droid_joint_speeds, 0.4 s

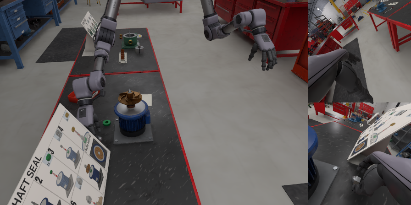R joints 22 25 51 37 -38 4, 563 -494 842, 9 24 -97, 93 -37 -1, 42, tips 14 18 124, 23 75 126, 5 76 125, -11 40 66, -27 38 59. L joints 14 12 110 11 -86 4, 531 326 1050, 0 0 -100, -100 0 0, 96, tips 15 12 123, 26 -105 124, 5 -106 125, -16 -106 122, -40 -102 103. Torso joints 599. Base. Camera 1353 -480 1520, -79 25 -56, 31 95 -1

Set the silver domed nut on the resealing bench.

[0.13, -0.04, -0.31, 0.12, 0.14, -0.22, 0.56, 0.000, 0.000, 0.000, 0.000, 0.000, 0.000, 0.000, 0.000, 0.000, 0.000, 0.000, 0.000, 0.000, 0.000, 0.000, 0.00, 0.00, 0.00, 0.00, 0.00, 0.00, 0.00, 0.000, 0.000, 0.000, 0.000, 0.000, 0.000, 0.000, 0.000, 0.000, 0.000, 0.000, 0.000, 0.000, 0.000, 0.000, 0.000, 0.000, 0.000, 0.000]
